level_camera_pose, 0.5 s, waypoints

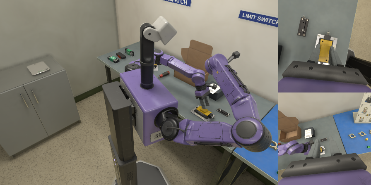R 451 554 806, 62 64 45, 59 0 -80, 31. L 426 864 933, 31 89 -34, -74 0 -68, 32. Base. Camera 942, -1 62 78, 100 2 0
R613638452562564545559500420031 L606716483531589466426500432032 B500500500

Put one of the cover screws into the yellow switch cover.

L628719488563576485475501403032
